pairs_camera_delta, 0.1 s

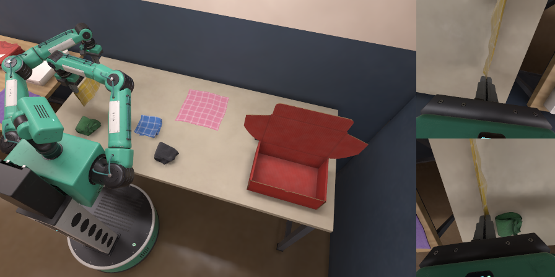R -726 -263 1406, -1 55 84, 97 22 -13, 2. L -660 -449 1528, -2 55 83, -97 -22 13, 2. Base. Camera 2019, 1 -54 -84

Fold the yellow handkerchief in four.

R: position x=-14 y=+4 z=+3 rotation rx=-0.5 ry=+1.1 rz=+2.2 grip=+1 | L: position x=-4 y=+2 z=+4 rotation rx=+0.3 ry=+1.9 rz=+2.3 grip=+1 | base forward=+0 left=+0 turn_left=+0.0
